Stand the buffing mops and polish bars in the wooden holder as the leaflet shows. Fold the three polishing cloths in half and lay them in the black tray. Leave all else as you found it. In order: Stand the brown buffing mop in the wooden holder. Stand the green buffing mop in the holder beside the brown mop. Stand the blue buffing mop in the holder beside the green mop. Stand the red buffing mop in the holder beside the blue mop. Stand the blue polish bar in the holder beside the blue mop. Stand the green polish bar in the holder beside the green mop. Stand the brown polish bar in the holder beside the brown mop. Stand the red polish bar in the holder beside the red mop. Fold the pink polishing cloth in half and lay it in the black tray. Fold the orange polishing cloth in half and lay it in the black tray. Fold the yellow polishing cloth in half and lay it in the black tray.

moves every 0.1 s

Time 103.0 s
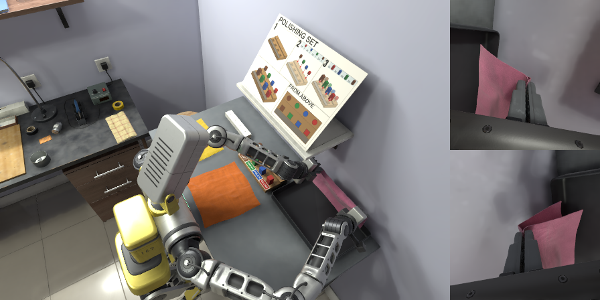C551 R626739363572552545454585475002e541707283 L598739414577554536547416525003e492698425

hold
hold
hold
hold
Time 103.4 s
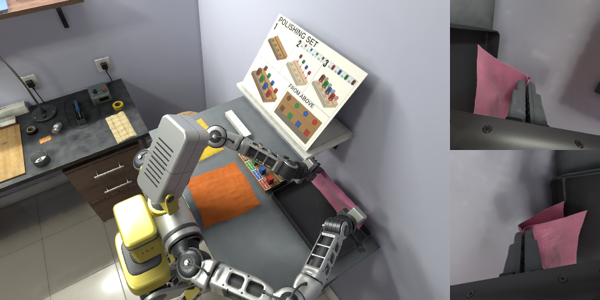C551 R626739363572552545454585475002e541707283 L598739414577554536547416525003e492698425

hold
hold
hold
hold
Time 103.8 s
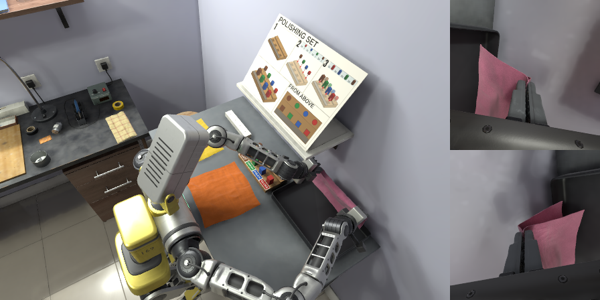C551 R626739363572552545454585475002e541707283 L598739414577554536547416525003e492698425

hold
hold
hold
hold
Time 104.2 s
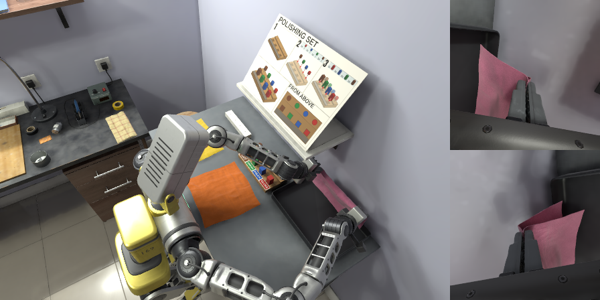C551 R626739363572552545454585475002e541707283 L598739414577554536547416525003e492698425

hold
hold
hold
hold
R498505499 L498505499500500501500
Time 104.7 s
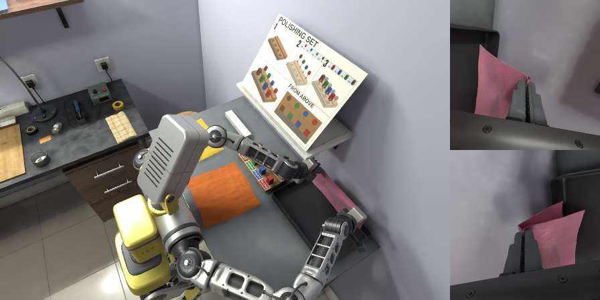C551 R626739363572552545454585475002e541707283 L598739414577554536547416525003e492698425

R496509498499500501500 L497509498499500502500
R496512497499500503500 L496511498499500502500
R494511497498500503500e499497499 L494511497498500502500
R492511496498500503500 L492511496498500503500
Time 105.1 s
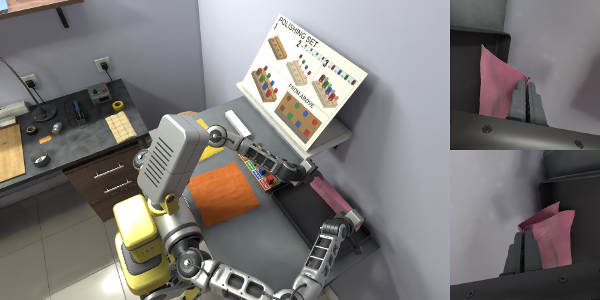C551 R624744362570556544451583473002e540707282 L596744413575557534550418527003e492698426

R491510496498500504500 L491511495498500504500
R491511494497500505500 L490511495498500505500
R489510494497500505500 L489511494497500506500
R489510494497500505500 L489510494497500506500
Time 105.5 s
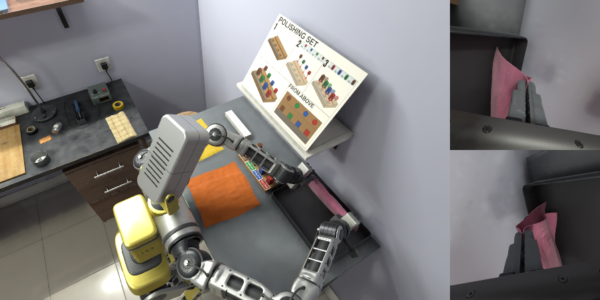C551 R619748359566562542445578470002e539707280 L591749410570564532556423530002e491698427

R489511493497500506500 L489510494497500505500
R488512494497500506500 L489511494497500505500
R488511494497500506500 L488511493497500506500
R489511493497500506500 L488512493497500506500
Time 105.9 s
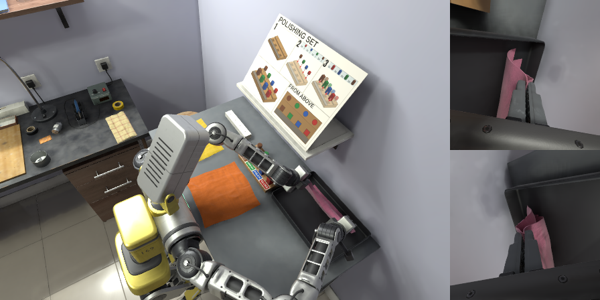C551 R614753357560570539438571467002e538708278 L586753408564571529562429533002e491698429

R488512493497500506500 L488512494497500506500
R488512493497500506500 L488511494496500506500
R488512494496500506500 L488511493496500506500
R488511494496500506500 L488512493497500506500
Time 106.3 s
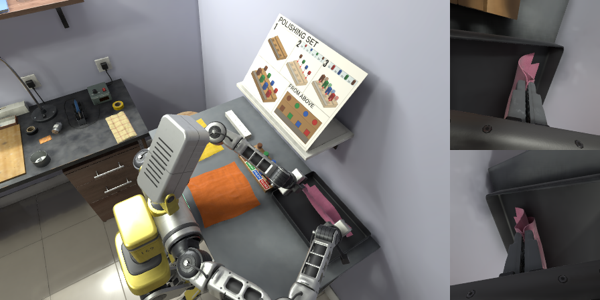C551 R609758354554577535432564463002e537709276 L581758405558577525568437537002e491699430

R489511493496500506500 L489512494497500506500
R489511493497500506500 L489511494496500507500
R489512494497500507500 L489511494496500507500
R489512494496500507500 L489511494497500506500
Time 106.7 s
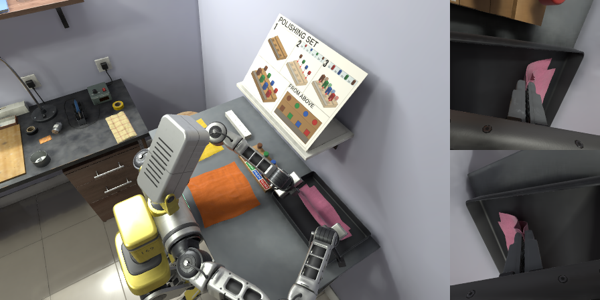C551 R604763351546583531427555461002e537709276 L576763402550584521574446540002e491701431

R489511495496500506500 L489511494497500506500
R490510495497500506500 L490510494496500506500
R491510494497500506500 L491510495496500506500
R491510495497500506500 L491510495497500506500
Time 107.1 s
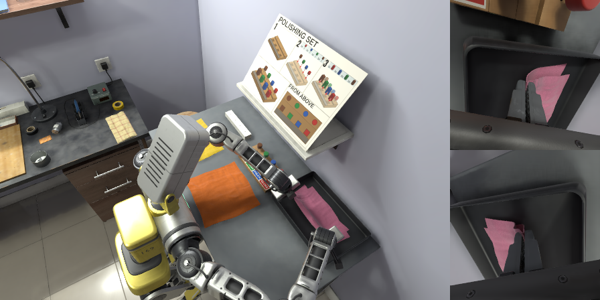C551 R600768348538588527422547458002e537710276 L572768400542589516579455542002e492703432

R491509495496500506500 L491510495497500506500
R492508496497500506500e501496503 L492509495497500506500
R493508496497500505500 L493507496497500505500
R496504498 L495504497
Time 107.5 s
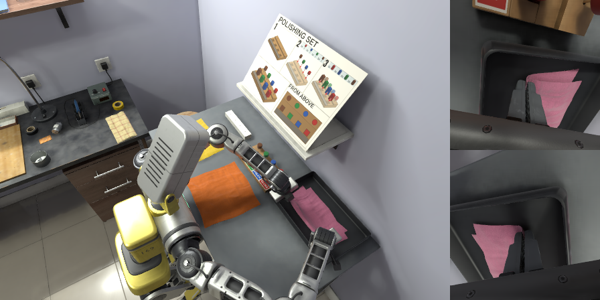C551 R596771347531592523419539456002e538709277 L568771398535593513582463544002e492705433

hold
hold
hold
R500500500500500500522 L501500501500500500522
hold
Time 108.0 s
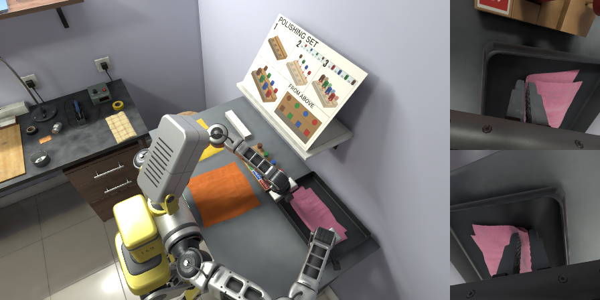C551 R596772347531592523419538456024e538709277 L568771398535593513582463544020e492705433

hold
hold
R500498500 L500498500
R501493500501500499500 L500493500501500499500
R501488500501500498500 L501488500501500498500
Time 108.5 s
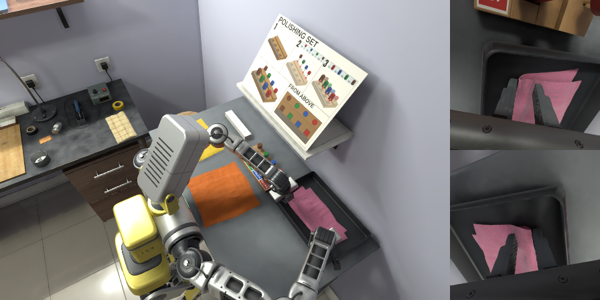C551 R596771347531592523419539456024e537709276 L568771398535593513582463544024e492705433

R501485501501500498500 L502485501501500498500
R502484501502500498500 L502485502501500498500
R502486501502500498500 L501486501501500498500
R501491500 L501490500501500498500
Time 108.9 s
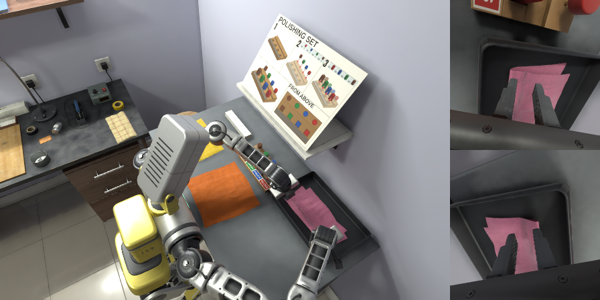C551 R597764347535590525420543457024e536708275 L569764398539591514580459543024e491701433

R500496500500500499500
R500499500
L500500500
hold
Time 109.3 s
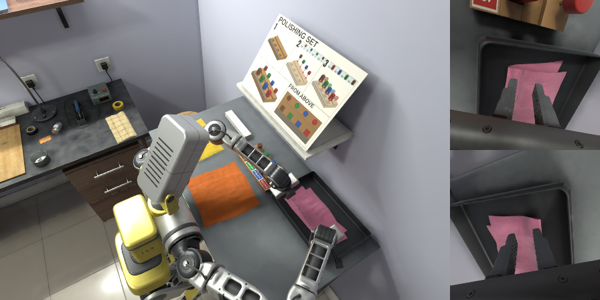C551 R597763347535590525421543457024e536708275 L569763398540591515580458543024e491701433

R502500503501499501500 L503500500499500500500
R505501507503498502500 L508500501498501498500
R508502511505497502500 L512502501496502497500
R509502513506497502500 L515503502495503496500
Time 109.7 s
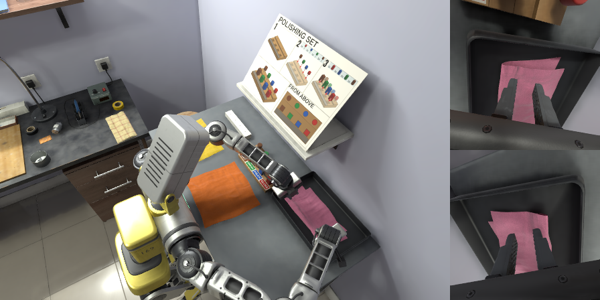C551 R600763351532589531421543457024e537708276 L573763399542590510580458543024e491702434

R509504512505497503500 L516504502495503496500
R510505513505497503500 L516505502496502496500
R510506512504498502500 L515506502497502497500
R510507511503499501500 L514508502498502498500
